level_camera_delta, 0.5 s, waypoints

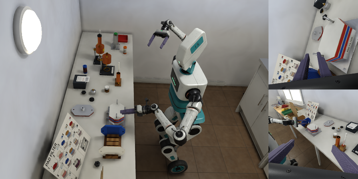R 269 1163 1844, -46 50 -74, -72 28 63, 128. L 11 1407 1253, -93 36 12, 37 83 42, 26. Base. Camera 1553, 5 68 73, 100 -7 0

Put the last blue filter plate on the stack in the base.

R500500500 L474478448536459464500 B500500500
